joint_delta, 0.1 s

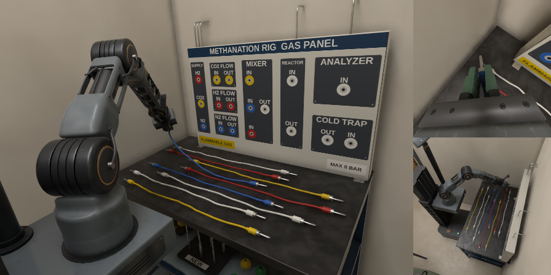R joints -30 47 85 87 3 79, 636 338 136, 62 41 -67, 66 -74 16, 14. Torso joints 512. Base. Camera -157 -483 485, 74 57 -35, 58 -81 -10

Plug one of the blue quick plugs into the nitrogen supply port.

R483501510466407585486
